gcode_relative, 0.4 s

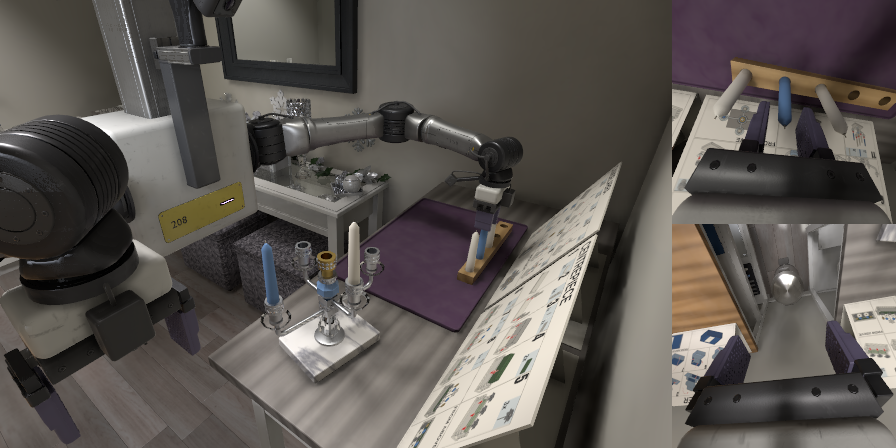R 500 -340 332, 0 0 -100, 0 100 0, 94. L 558 475 138, -1 -1 -100, -1 100 -1, 35. Base. Camera 779 -399 593, -55 68 -48, 79 62 -2

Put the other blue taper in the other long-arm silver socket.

T2 G91 G1 X0.0 Y0.1 Z-26.9
